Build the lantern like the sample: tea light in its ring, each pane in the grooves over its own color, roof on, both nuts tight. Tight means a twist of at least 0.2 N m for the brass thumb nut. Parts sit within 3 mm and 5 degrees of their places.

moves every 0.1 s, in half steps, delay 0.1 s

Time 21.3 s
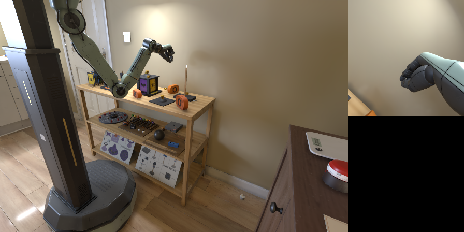C524 R491537590546578543528441576000t519550649i531562650m508562649r487549574e414575511

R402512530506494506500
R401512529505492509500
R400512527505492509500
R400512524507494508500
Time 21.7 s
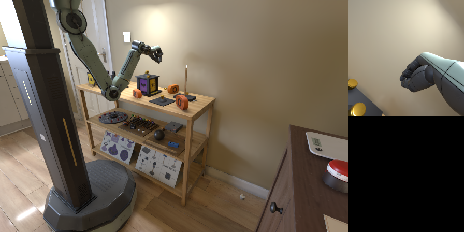C524 R469540597540578548527439575000t519550649i531562650m508562649r487549574e401580509

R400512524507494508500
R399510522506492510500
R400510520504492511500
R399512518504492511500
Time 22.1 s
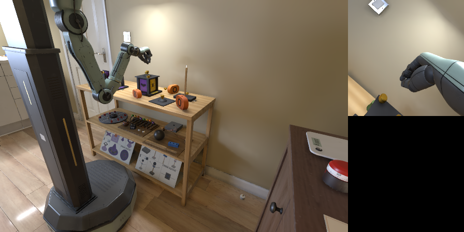C524 R446542602533578554528438573000t519550649i531562650m508562649r487549574e390583505

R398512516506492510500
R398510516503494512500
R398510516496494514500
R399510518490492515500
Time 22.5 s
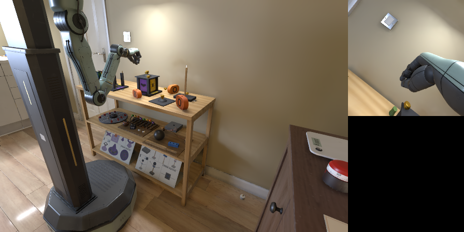C524 R423545606524578557529438573000t519550649i531562650m508562649r487549574e381585500

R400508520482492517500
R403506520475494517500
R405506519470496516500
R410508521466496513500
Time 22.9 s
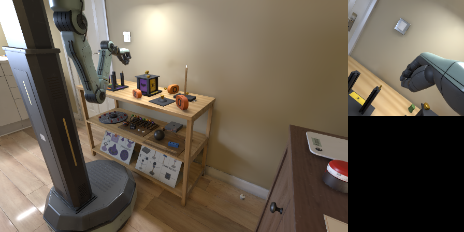C524 R401547609512587548533451581000t519550649i531562650m508562649r487549574e379584509

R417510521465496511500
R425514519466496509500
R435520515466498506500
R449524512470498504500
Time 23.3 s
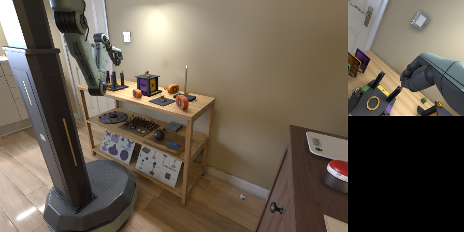C524 R382550612504597525534475591000t519550649i531562650m508562649r487549574e374578528

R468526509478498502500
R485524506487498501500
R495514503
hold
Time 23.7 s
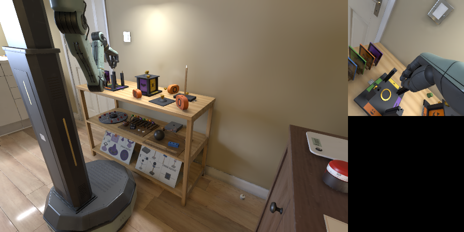C524 R374556614503600508533492594000t519550649i531562650m508562649r487549574e370574535

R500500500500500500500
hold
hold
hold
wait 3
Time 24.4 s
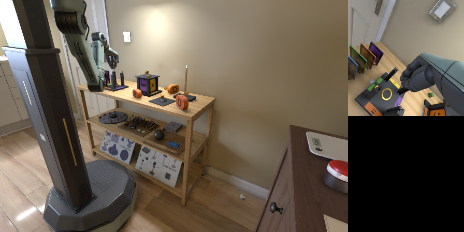C524 R373556614503600507533492594000t519550649i531562650m508562649r487549574e370574535

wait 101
R521486497503500498500t500501500i500501500m500501500
R546474491508502498500t500490501i501511502m501512502r500500502
R571466483510504497500t500475501i501525501m501524502r500499504
R590464479510504494500t500469500i500525500m500526500r500499505
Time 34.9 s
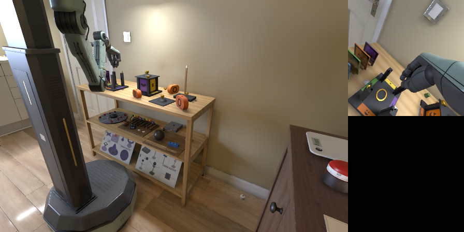C524 R380553613504599511534488593004t519545649i531568651m508568651r487549575e372574535

R598466477510504489500t500476499i499522498m499518498
R599472474509506488500i499513499m499513499
R597476471506506487500
R596480466505506488500
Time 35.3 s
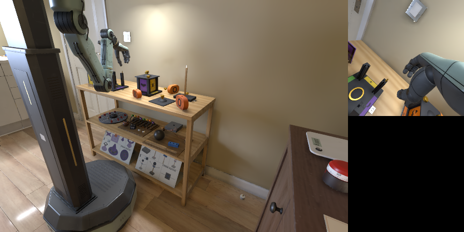C524 R402546608512598518536479591057t519518649i531594650m508593650r487548579e381574534

R597482464504506486500
R597484459504506486500
R595486456501508486500
R591490453499508487500
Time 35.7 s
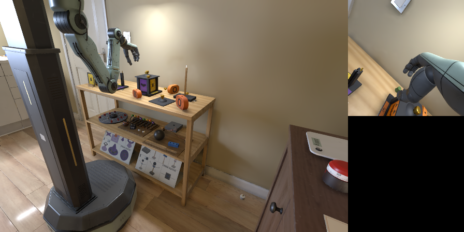C524 R424542599521596520537473589060t519516648i531595650m508596650r487548579e391575531

R590492452496508486500
R590494447496508486500
R587496444495508487500
R585500440493508488500
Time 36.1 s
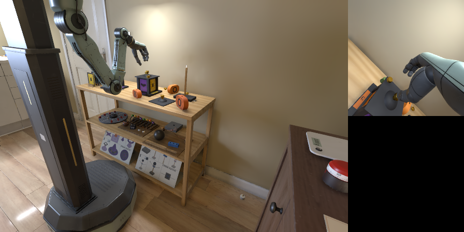C524 R444540588532593517540471587060t519516648i531595650m508596650r487548579e400575526

R584502438491508489500
R581506436492508491500
R579508433492508491500
R577510429490508492500
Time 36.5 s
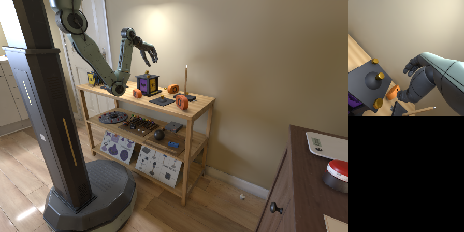C524 R463541574539591509542473586060t519516648i531595650m508596650r487548579e408575520

R573512427489508493500
R569514424490508494500
R567514421490506494500
R566516419489506497500
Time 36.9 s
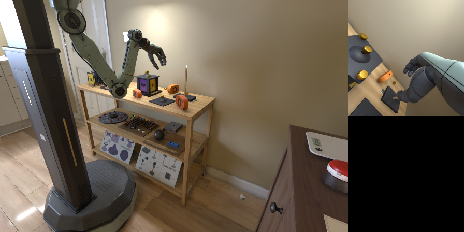C524 R479543557544590501546477586060t519516648i531595650m508596650r487548579e413575511

R561518418489508497500
R557520415489508497500
R553522413490508499500
R549522410491508501500
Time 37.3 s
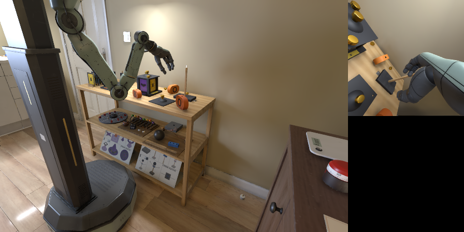C524 R493548538545589491550483585060t519516648i531595650m508596650r487548579e417575503

R546524408491508501500
R543526407491506501500
R537526406492506502500
R532526405492508502500
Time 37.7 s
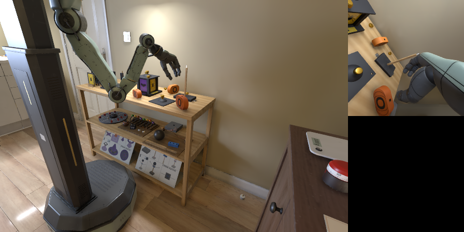C524 R503553517543589484554489584060t519516648i531595650m508596650r487548579e419576494

R528528402492508502500
R524530402493506504500
R518530401496506505500
R515528400495508503500
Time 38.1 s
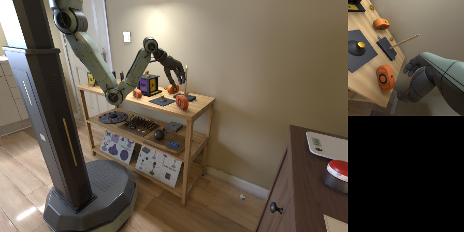C524 R508560495540589478558494581060t519516648i531595650m508596650r487548579e419576485

R510530399495508503500
R505530399496506505500
R501530400498506504500
R497532400498508504500
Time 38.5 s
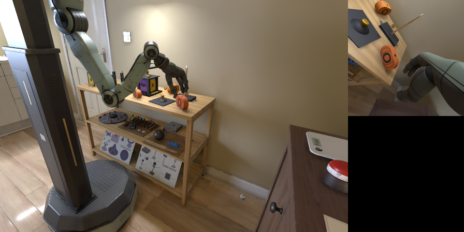C524 R510566473536590474562498578060t519516648i531595650m508596650r487548579e418576476

R489532399498508504500
R487530403499508503500
R485526416499506503500
R486522434499504503500
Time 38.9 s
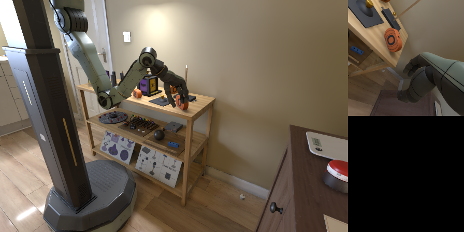C524 R508573451532591472566499575060t519516648i531595650m508596650r487548579e415576469

R492512463
hold
hold
hold
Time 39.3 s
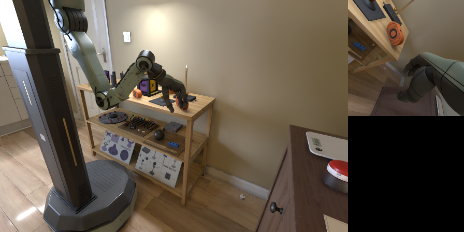C524 R507576444531591472567500574060t519516648i531595650m508596650r487548579e413576466

R494486494502504496500
R490470487507508491500
R486456480509510488500
R484446477512512486500
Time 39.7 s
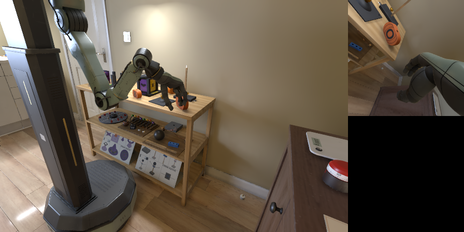C524 R505571442534590473570495571060t519516648i531595650m508596650r487548579e413576465

R482444473512512486500
R483446475512512486500
R485454479509510488500
R489466486507508491500
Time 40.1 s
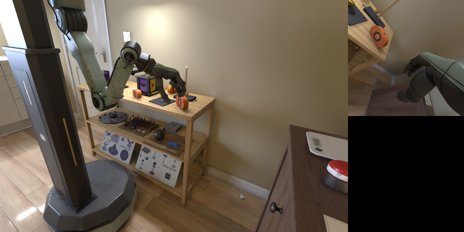C524 R502559437542588478575481564060t519516648i531595650m508596650r487548579e411576461

R496482493504504495500
hold
hold
R500500500
hold
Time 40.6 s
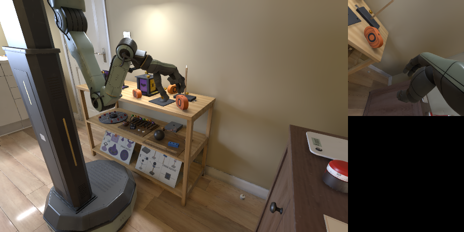C524 R501556436544587479576477561060t519516648i531595650m508596650r487548579e411575459

hold
R499500503 B500500499
hold
B500500498
R501500502 B500500497
R502500503 B500500496
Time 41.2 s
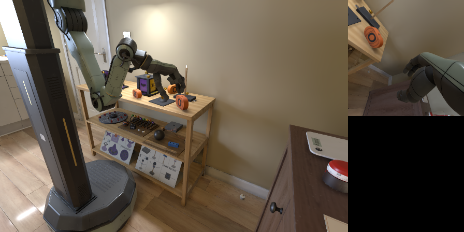C524 R501556436544587479576477561060t519516648i531595650m508596650r487548579e411575459

R501500506 B499500496
R501500506500498500500 B499500495
R501500506 B500500495
R503500510500498500500 B500500494
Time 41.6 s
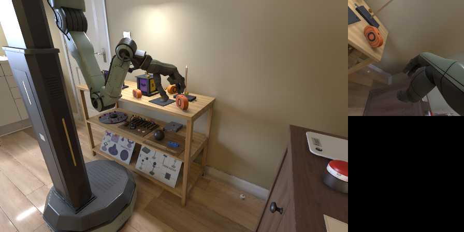C524 R501556435544587479576477561060t519516648i531595650m508596650r487548579e411576458

R503500512500498500500 B500500494
R503500512500498500500 B499500493
R503500512500498500500 B499500493
R503500512500496500500 B499500492
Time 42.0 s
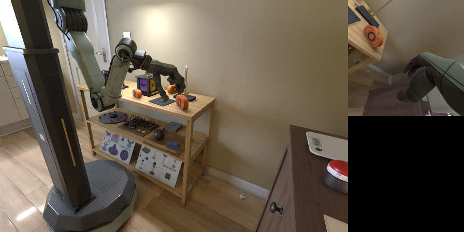C524 R501556435543588479576477560060t519516648i531595650m508596650r487548579e411576458

R504500514 B500500491
R505500516500498500500 B500500491
R506500518500496500500 B500500491
R506498518 B499500490
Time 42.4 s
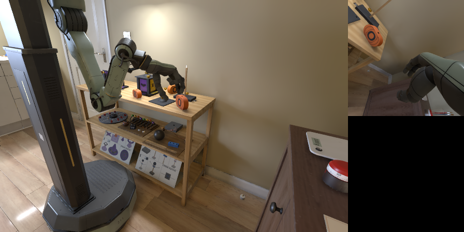C524 R501556434543588478577477560060t519516648i531595650m508596650r487548579e411576458

R504498519500496500500 B499500489
R505500520500496500500 B499500489
R506500522502496499500 B499500488
R506500522502496499500 B499500488
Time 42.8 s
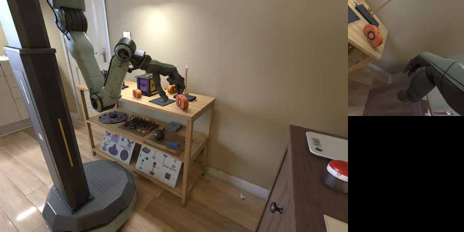C524 R501556433543588478577477560060t519516648i531595650m508596650r487548579e411576458

R506500522500494500500 B499500487
R507500524500494500500 B499500487
R508500525500494500500 B499500486
R506500526 B499500486
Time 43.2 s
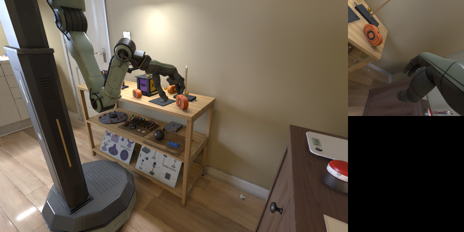C524 R500556433543587478577477560060t519516648i531595650m508596650r487548579e411576457

R506498526500496500500 B499500485
R508498530500494500500 B499500485
R508500530500492500500 B499500484
R508502530500494500500 B499500484
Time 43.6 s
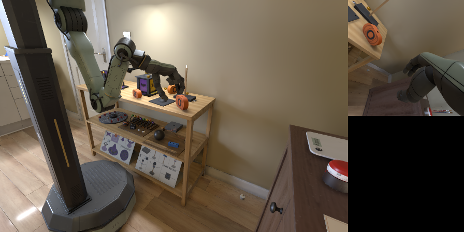C524 R500556432543587478577477559060t519516648i531595650m508596650r487548579e411576456

R508500530502494499500 B499500483
R508500533502494499500 B499500483
R509500534500492500500 B499500483
R510500533500492500500 B499500482
